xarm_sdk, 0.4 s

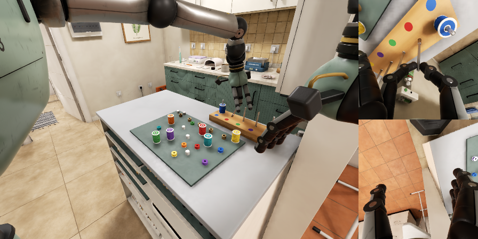R 446 -191 244, 0 0 -100, 0 100 0, 126, tips 0 -75 145, 23 74 147, 0 74 147, -23 74 147. L 754 251 114, 16 -10 -98, 53 85 0, 3, tips 0 11 146, 23 -98 133, 0 -9 148, -23 -103 129. Base. Camera 211 -253 422, 36 79 -49, 90 -44 -5
right.set_servo_cartesian([446.1, -190.9, 244.4, 180.0, -0.1, 180.0])
right.set_gripper_position(850)
right.move_thumb(0.0, -75.3, 145.1)
right.move_index(23.0, 73.6, 146.7)
right.move_middle(0.0, 73.6, 146.7)
right.move_ring(-23.0, 73.6, 146.7)
left.set_servo_cartesian([754.0, 251.1, 114.3, -179.8, 11.0, 147.7])
left.set_gripper_position(18)
left.move_thumb(0.0, 11.4, 145.6)
left.move_index(23.0, -98.4, 132.9)
left.move_middle(0.0, -9.1, 147.9)
left.move_ring(-23.0, -102.8, 128.9)
base.move(0.0, 0.0, 0.0)

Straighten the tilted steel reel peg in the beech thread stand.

right.set_servo_cartesian([446.4, -191.1, 244.3, 180.0, -0.1, 180.0])
left.set_servo_cartesian([749.9, 253.3, 110.4, -179.5, 12.2, 147.8])
left.set_gripper_position(0)
left.move_thumb(0.0, 3.2, 140.8)
left.move_index(23.0, -93.1, 137.1)
left.move_middle(0.0, 5.1, 140.1)
left.move_ring(-23.0, -96.7, 134.0)
base.move(0.1, -0.1, 0.0)
